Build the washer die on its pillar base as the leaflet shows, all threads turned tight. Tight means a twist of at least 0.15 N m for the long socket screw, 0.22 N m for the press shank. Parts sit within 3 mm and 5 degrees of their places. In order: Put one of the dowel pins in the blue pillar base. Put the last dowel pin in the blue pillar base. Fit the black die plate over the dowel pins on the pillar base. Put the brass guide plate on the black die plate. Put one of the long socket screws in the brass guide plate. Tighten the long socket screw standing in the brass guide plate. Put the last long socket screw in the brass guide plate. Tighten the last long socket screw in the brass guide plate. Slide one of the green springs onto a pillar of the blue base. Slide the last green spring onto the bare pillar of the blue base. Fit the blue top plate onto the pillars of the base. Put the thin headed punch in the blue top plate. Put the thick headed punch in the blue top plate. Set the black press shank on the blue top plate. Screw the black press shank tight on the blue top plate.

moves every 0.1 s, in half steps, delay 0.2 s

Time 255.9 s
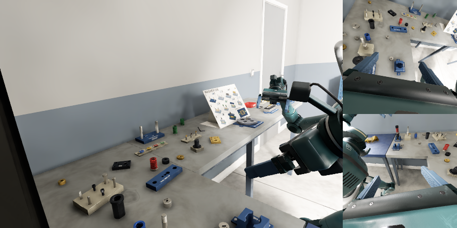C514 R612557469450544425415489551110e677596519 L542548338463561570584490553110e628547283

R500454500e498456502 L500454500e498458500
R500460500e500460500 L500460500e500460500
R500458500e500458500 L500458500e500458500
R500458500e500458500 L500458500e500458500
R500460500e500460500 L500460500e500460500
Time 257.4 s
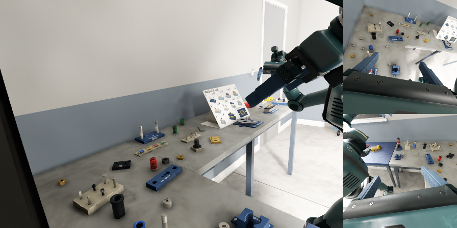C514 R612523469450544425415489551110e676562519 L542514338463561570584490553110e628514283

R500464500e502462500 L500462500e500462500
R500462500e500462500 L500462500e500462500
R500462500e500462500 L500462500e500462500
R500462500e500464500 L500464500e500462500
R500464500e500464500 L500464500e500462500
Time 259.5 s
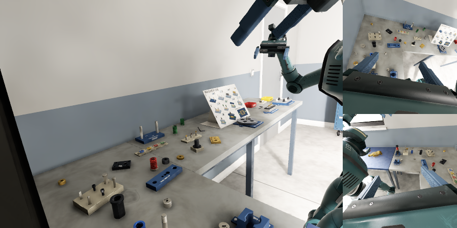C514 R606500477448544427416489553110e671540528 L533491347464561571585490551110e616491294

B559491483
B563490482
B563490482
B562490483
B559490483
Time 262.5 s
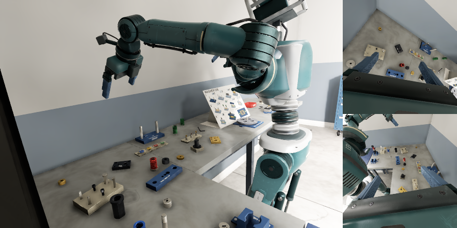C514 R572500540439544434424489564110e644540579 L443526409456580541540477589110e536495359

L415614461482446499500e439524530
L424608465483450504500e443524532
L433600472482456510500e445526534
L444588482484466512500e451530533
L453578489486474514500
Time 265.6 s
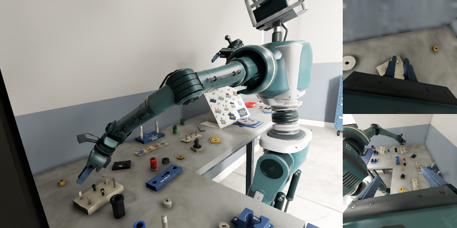C514 R572500540439544434424489564110e644540579 L409592399434573483475499597021e505515382

L490542497
L490534497
L492526497
L496516499
hold
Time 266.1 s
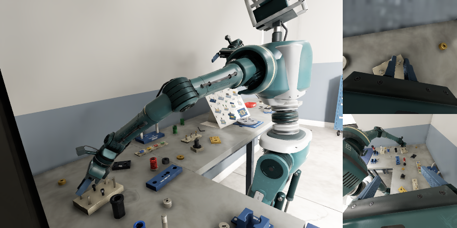C514 R572500540439544434424489564110e644540579 L407604399435574484475500597021e502522388

hold
hold
L500498500498500500479
hold
hold
hold
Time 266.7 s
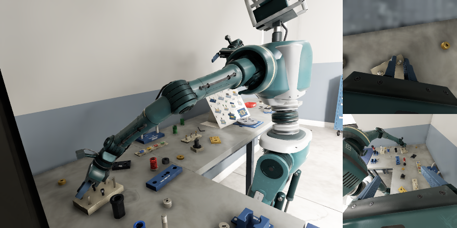C514 R572500540439544434424489564110e644540579 L406605398435574483475501597012e501522388

hold
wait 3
L500492500
L500484500
L500476500
L501470504
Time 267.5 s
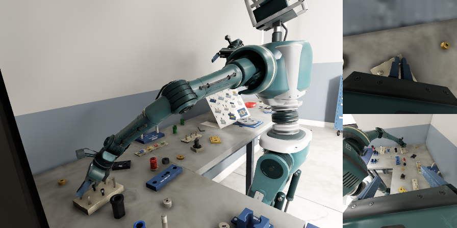C514 R572500540439544434424489564110e644540579 L406604398435574483475501597007e502521387

L507458523500504500500
L513448550502508498500
L519456576500512498500
L525470593500516498500
L526476601500518498500
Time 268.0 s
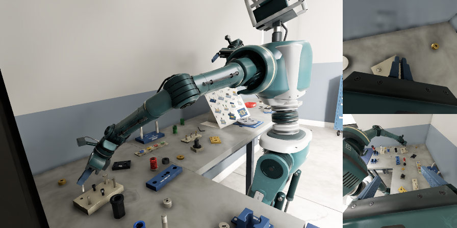C514 R572500540439544434424489564110e644540579 L409593406435574486479500598007e504516384

L526476599500518498500
L528476601500518498500
L528476601500518498500e485500520
L526476599500518498500
L526474601500518498500
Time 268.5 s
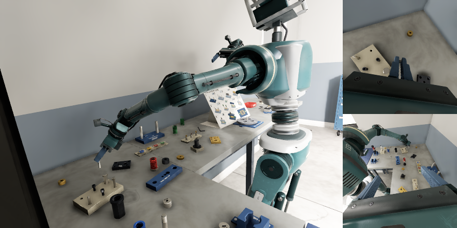C514 R572500540439544434424489564110e644540579 L416586434435576497496500600007e502516387

L528478599500516498500
L528476601500516498500
L528476601500518498500
L526476601500518498500
L528476601502518500500
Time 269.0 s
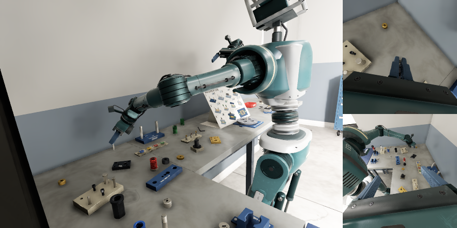C514 R572500540439544434424489564110e644540579 L424579462436577508513501599007e497519396

L528474601502518500500
L528474601502518502500
L526476599502518502500e484502556
L528476599500518502500e485498561
L528474601500518502500
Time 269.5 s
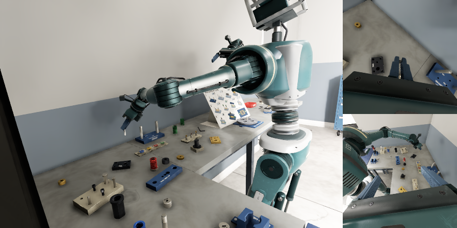C514 R572500540439544434424489564110e644540579 L432572490438576519530500596007e492521411

L528476599502516502500
L528478599502516502500
L526486597502518502500
L526496597502518500500
L525510593502516502500
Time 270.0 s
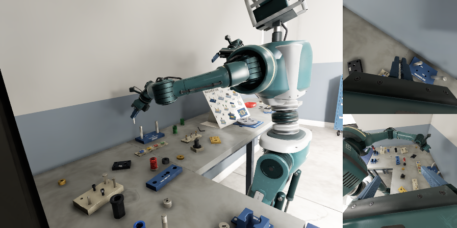C514 R572500540439544434424489564110e644540579 L440566518441575530545500589007e490522430

L526524587502514502500
L522544572502512502500
L516558557500512502500
L512570540500508500500e515524538
L508576525502504500500e514526528
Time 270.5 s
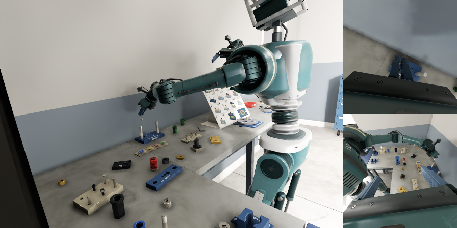C514 R572500540439544434424489564110e644540579 L447573541445574539557500582007e493527447

L504576513
L501576504500502500500
L500560500
L500540500
L500522500
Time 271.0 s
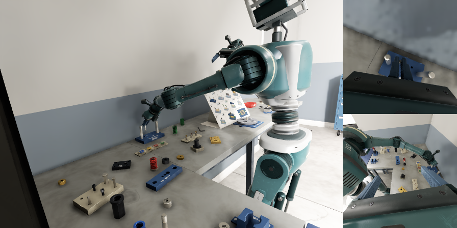C514 R572500540439544434424489564110e644540579 L448593546446574541560500580007e497535453

L502512500
L500506500
hold
hold
hold
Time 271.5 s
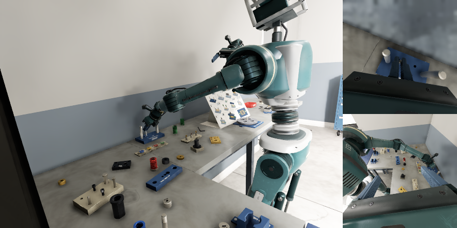C514 R572500540439544434424489564110e644540579 L448598546446574541560500580007e498537454

hold
L491502507
L484504512
L484508514
L488510510498500502500
L495510505
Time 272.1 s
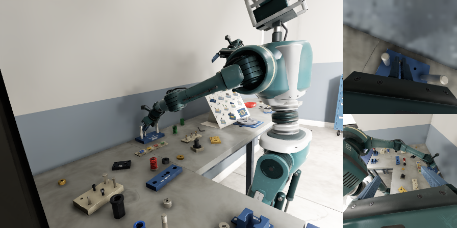C514 R572500540439544434424489564110e644540579 L445599548446574541560500580007e500537458

L498508502
L500510500
L500512500
L500514498500500498500
L503520496
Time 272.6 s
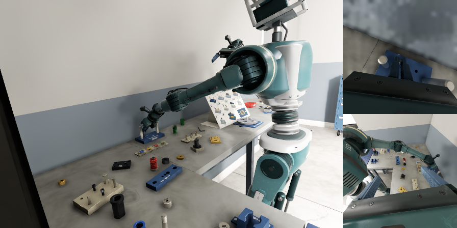C514 R572500540439544434424489564110e644540579 L445601549445574540560501580007e502538460

L503530496496500497500
L503532496497500495500
L505536495497500495500
L505542493495498495500
L505546493495498493500
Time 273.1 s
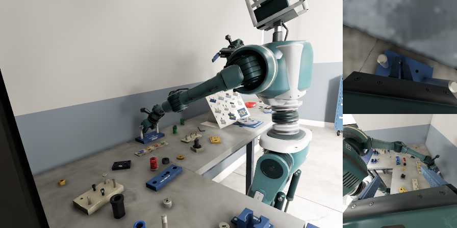C514 R573500539439544434424489564110e644540579 L445604549446573541560500580007e503539461

L505546491495500493500
L507546491
L507546491493500493500
hold
hold
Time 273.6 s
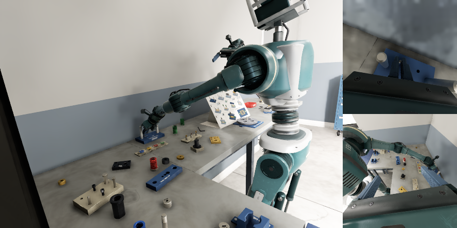C514 R573500539439544434424489564110e644540579 L445605549445573541560500580007e504540463

hold
L505530493495500495500
L503520496497500495500
L503510496498500498500
L500504498
L500500498
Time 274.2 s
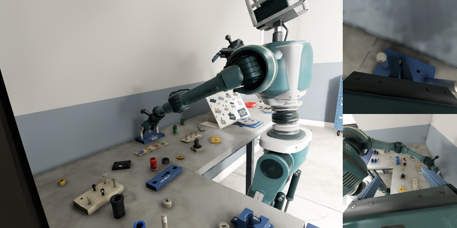C514 R572500539439544434424489564110e644540579 L445605549446574540560501580007e503540462

L500496500500500500500
hold
hold
hold
L500496498500498500510
L500496498500498500509
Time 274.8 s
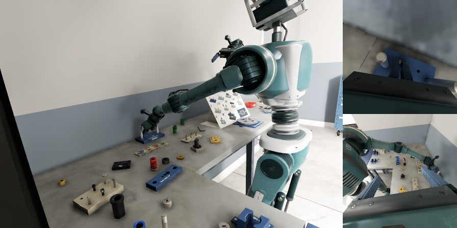C514 R572500540439544434424489564110e644540579 L445605549446574540560501580007e503540462

hold
hold
hold
hold
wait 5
L502492500
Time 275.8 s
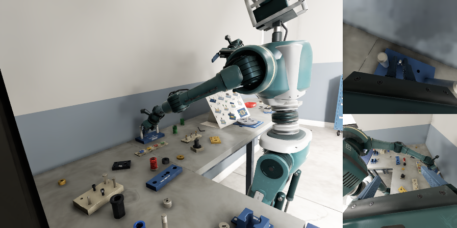C514 R572500540439544434424489564110e644540579 L445605549446574540560501580016e503540461

L502482500
L498474500
L498464500500500500505
L500440500
L500418498
L497404490500498500500
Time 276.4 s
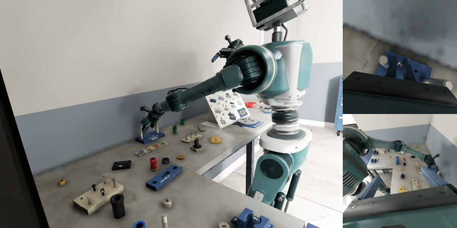C514 R572500540439544434424489564110e644540579 L445598549446574540560501580021e499536458

L495402477500494500500
L492408456500488498500e472450456
L489420434499484496500e474456444
L484444413499478496500
L482468398499472496500
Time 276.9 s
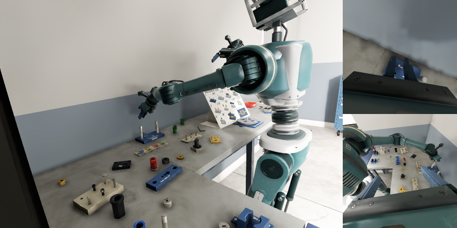C514 R572500540439544434424489564110e644540579 L444572541444574536554500584021e492524447

L481490394499472496500
L481504390497472495500
L482516388497470495500
L481522392499470496500
L481526392499472496500
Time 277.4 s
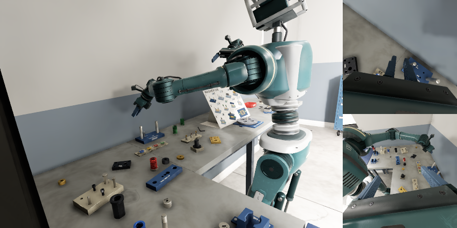C514 R572500540439544434424489564110e644540579 L439566513439577520531500595021e490522427

L483524391497472495500
L485522393497470495500
L485522393499470496500
L483524392498472498500e514490443
L483524392498472500500e516488446
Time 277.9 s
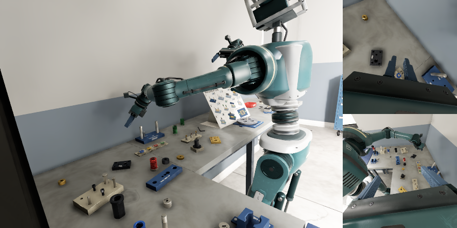C514 R572500540439544434424489564110e644540579 L434573483439580501504501600021e492522409

L483522392498472502500e518488448
L483520392497472506500
L483520392497472506500
L485522395497472506500
L483522392497472506500
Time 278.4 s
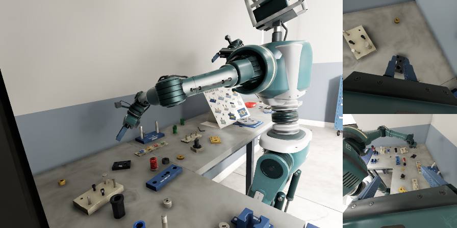C514 R572500540439544434424489564110e644540579 L429579452440578484477502597021e497519395

L483520392497474506500
L485520391497472506500
L487520395497472506500
L485520391497472508500
L485522393497472508500
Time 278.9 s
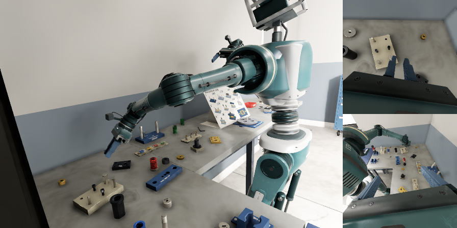C514 R572500540439544434424489564110e644540579 L425585422443574466451503587021e502516387

L486524399497474506500
L487528407499476504500
L493532438499484504500
L497534467500492502500
L499522490
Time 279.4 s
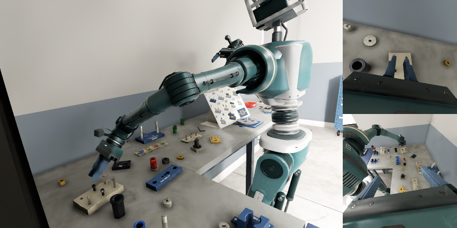C514 R572500540439544434424489564110e644540579 L421592395449571451431501573021e503517385

hold
hold
hold
hold
hold
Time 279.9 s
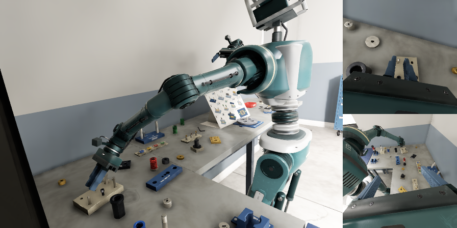C514 R572500540439544434424489564110e644540579 L420596392449570450430501572021e503518385

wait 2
L498498502
hold
L500500500
hold
L500504498
L495516495
L489530492
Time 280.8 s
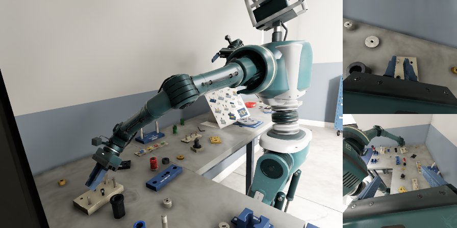C514 R572500540439544434424489564110e644540579 L420596392449570450430501572021e503518385

L489534492
L491530493
L493524493
L495520495
L498512498
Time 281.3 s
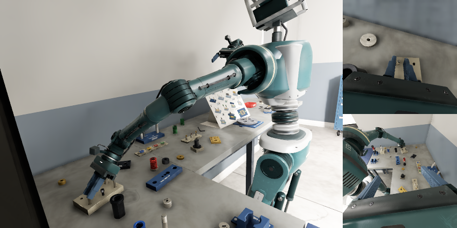C514 R572500540439544434424489564110e644540579 L418604390449570450430501572021e501523389

hold
hold
L500500498500500500479
hold
hold
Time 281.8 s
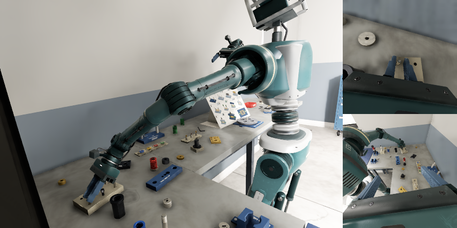C514 R572500540439544434424489564110e644540579 L417605390449570450430501572016e501523390

hold
hold
hold
L500492502
L500482502
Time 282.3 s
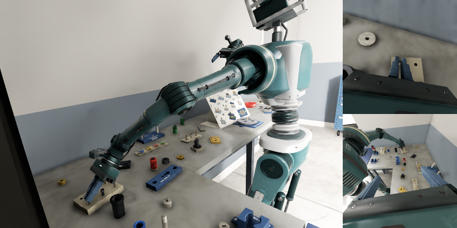C514 R572500540439544434424489564110e644540579 L417605390449570450430501572007e501523390

L500474500
L500466502
L501444508500502500500
L505426521500508498500
L515434549501518494500
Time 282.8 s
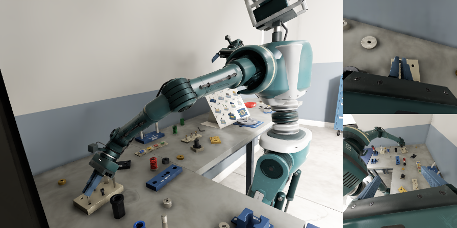C514 R572500540439544434424489564110e644540579 L417596391449570450431501572007e502519386

L523452582504528488500
L526476601504534486500
L527498605504536486500
L527508609504536486500
L529510609504536486500
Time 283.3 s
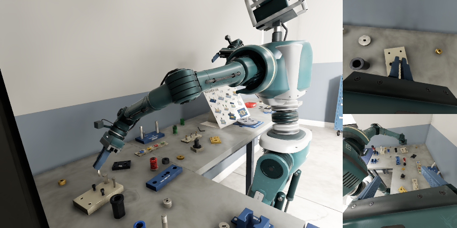C514 R572500540439544434424489564110e644540579 L424585413445577467453504588007e504514383

L531510610504536486500
L531508608504536486500e482504526
L531508608506538489500e484504526
L529506607505538493500
L531510608505538497500
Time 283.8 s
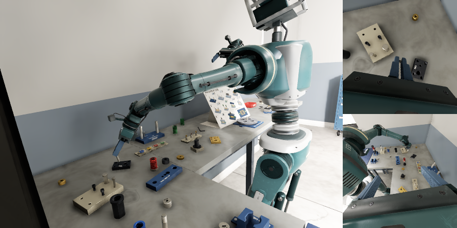C514 R572500540439544434424489564110e644540579 L432587443447584489487504599007e500517389

L529508607506538499500
L529508607506540499500
L531508610506540499500
L533506610506540499500
L531506608504538499500
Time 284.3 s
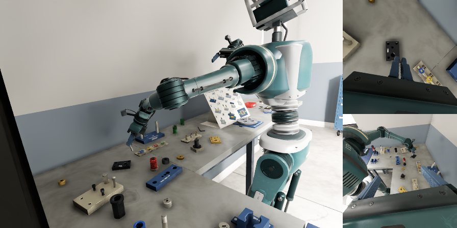C514 R572500540439544434424489564110e644540579 L441590474449585513524500597007e496522399

L531506608506538501500e484512552
L531506608508538503500
L531504608507538507500
L531504608509538509500
L531504608508536511500
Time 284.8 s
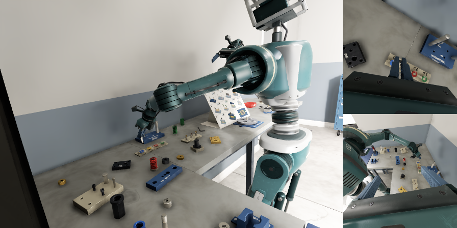C514 R572500540439544434424489564110e644540579 L450591504457583535558496581007e492527414

L533504608508536511500
L533504606510536512500
L533506606510538512500e503512565
L532508602508536511500
L529510591509532509500
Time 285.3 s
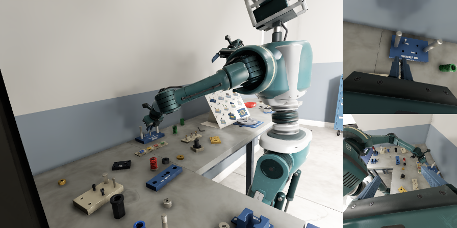C514 R572500540439544434424489564110e644540579 L459593534465575557583497555007e492532431

L519520561505520505500
L510524530504510503500
L505520511502504502500
L501512504500502502500
hold
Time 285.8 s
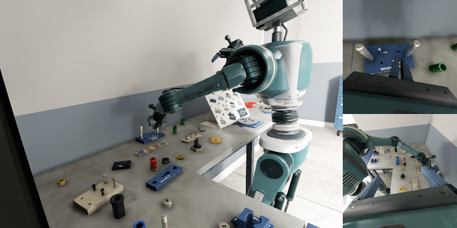C514 R572500540439544434424489564110e644540579 L464598548472570566592500540007e495536442

hold
L500500500
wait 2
L495502509
L491506519
L493508521
L494510515
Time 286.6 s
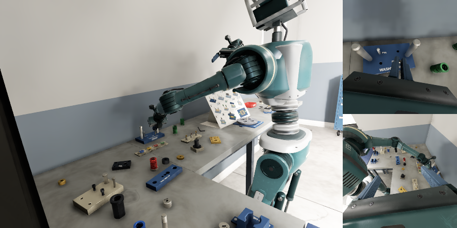C514 R572500540439544434424489564110e644540579 L463599550472570565592500539007e496536445

L497510508
L500510502
L500510500
L500510500
L502514498500500498500
